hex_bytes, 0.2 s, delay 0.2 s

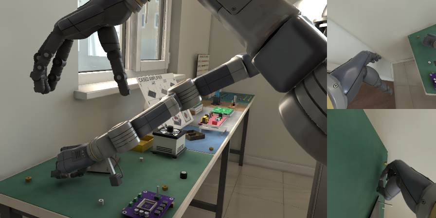R -263 377 749, -36 72 60, -89 -7 -46, 1, tips 18 35 106, 18 57 108, 6 44 67, -10 41 60, -22 41 54. L -116 60 421, 0 100 0, 100 0 -2, 96, tips 15 12 123, 21 -106 124, 4 -106 125, -13 -107 122, -28 -104 102. Base. Camera 386, 1 21 98, 100 -5 0

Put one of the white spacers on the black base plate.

8008008007ED7D57F2FFB800800800800800800800800800800800800800800800800800800800800800000800800800800800800800800800800800800800800800800800800
